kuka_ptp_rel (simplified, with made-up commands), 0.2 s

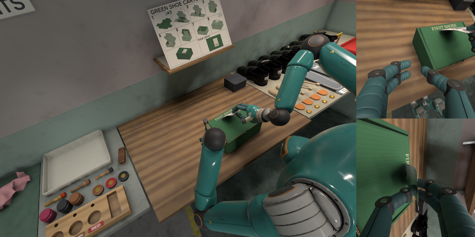R joints 116 39 -110 132 29 -89 131, 478 -48 181, 87 4 -50, 50 3 87, 0, tips 0 -4 144, 12 7 146, -12 7 146. L joints 37 27 0 140 -133 115 -60, 418 159 185, 50 -36 -79, -35 -92 19, 18, tips 0 18 145, 12 -17 147, -12 -17 146. Torso joints 468. Base. Camera 26 475 824, 66 -29 -70, -52 -85 -14

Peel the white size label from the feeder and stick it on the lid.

R: PTP_REL {A1 -1.36, A2 -0.99, A3 -0.47, A4 0.52, A5 0.05, A6 -0.44, A7 1.07}
L: PTP_REL {A1 0.18, A2 0.01, A3 -0.02, A4 -0.02, A5 0.01, A6 0.07, A7 0.07}
L: GRIP(18.4)
